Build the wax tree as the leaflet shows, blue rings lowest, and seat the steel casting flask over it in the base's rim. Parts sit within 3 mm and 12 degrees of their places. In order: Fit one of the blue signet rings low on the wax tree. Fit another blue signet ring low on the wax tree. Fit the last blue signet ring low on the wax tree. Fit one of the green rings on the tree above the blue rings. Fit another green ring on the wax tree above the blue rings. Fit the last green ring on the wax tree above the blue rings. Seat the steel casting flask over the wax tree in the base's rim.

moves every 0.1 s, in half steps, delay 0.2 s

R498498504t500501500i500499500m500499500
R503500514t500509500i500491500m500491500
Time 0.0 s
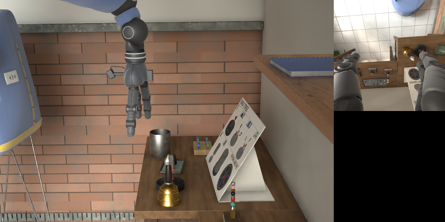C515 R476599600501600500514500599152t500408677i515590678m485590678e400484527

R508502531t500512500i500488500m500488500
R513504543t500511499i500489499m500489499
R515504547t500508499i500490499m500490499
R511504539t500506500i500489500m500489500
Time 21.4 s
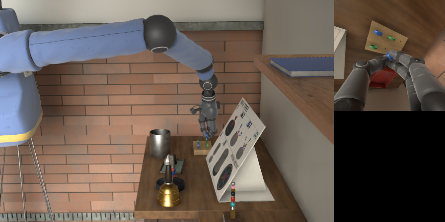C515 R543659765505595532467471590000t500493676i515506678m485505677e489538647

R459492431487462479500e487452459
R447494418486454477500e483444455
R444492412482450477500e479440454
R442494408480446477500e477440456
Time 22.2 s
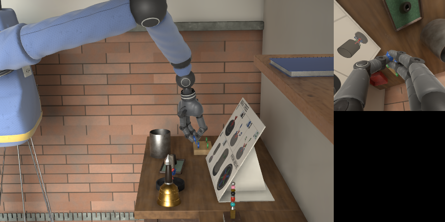C515 R525655735518596520419503558000t500493676i515506678m485505677e482516629

R444496406471448484500e484504439
R442494408471448484500e482504441
R440494410471448486500e482502447
R442496408469448486500e479494452
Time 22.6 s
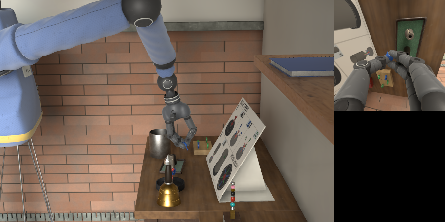C515 R514654714526596510405524520000t500493676i515506678m485505677e478515614

R444494410467450488500e482506445
R442496408465448490500e482510445
R444496408465450490500
R446496412466452492500
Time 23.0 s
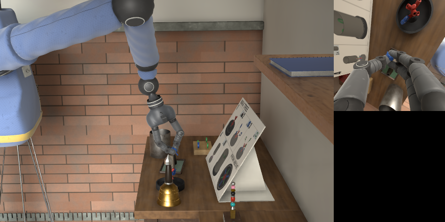C515 R501653694535594501409534477000t500493676i515506678m485505677e473515602

R449496420468458494500
R459496433472466494500e487490483
R467498450476474496500
R478510470484484499500
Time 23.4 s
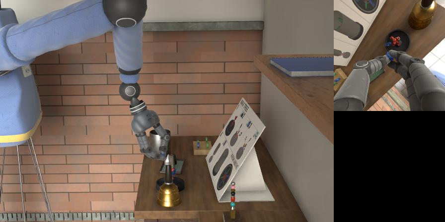C515 R490653674542590493426530439000t500493676i515506678m485505677e469514593

R487522485490492499500
R494520494
R498510500
R498502502500500500500
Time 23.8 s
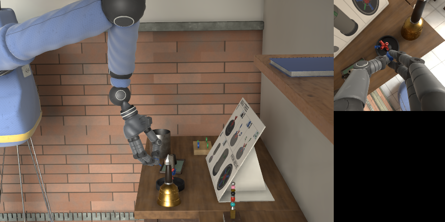C515 R486655666545588489437523426000t500493676i515506678m485505677e469514593

hold
R498498502
hold
hold
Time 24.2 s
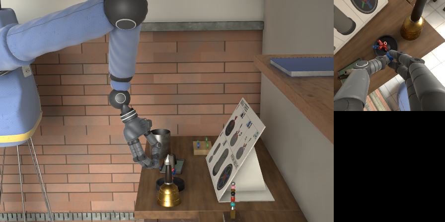C515 R485657666545588488437522426000t500493676i515506678m485505677e470515594

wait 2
R500508502
R504518502500500498500
R510526503
R512526503
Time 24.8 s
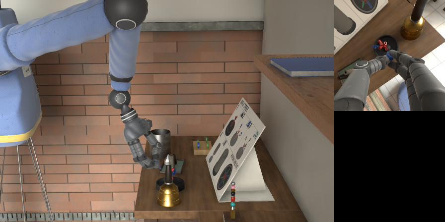C515 R486658666545588488437522426000t500493676i515506678m485505677e470516594

R512520503
R510514503e499532482
R508508503e498538478
R506506502e496538474
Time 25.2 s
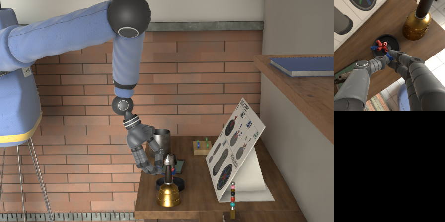C515 R489664666546588488437523426000t500493676i515506678m485505677e472521594

R506504502e496528478
R506504500e497518490
R504504502e498514494
R502502502
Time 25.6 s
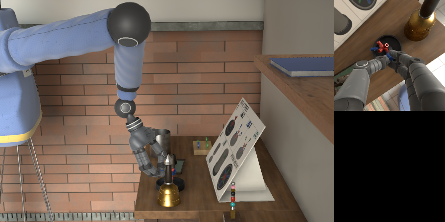C515 R491666666546588488437523426000t500493676i515506678m485505677e472527591

hold
R498498502
hold
hold
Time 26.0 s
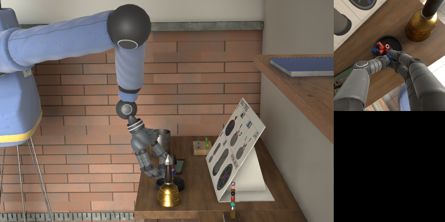C515 R492667666546588488437523426000t500493676i515506678m485505677e472528590

hold
Rt500502499i500498499m500499500
Rt500498501i500501500m500502501
Rt500490501i500509500m500510501
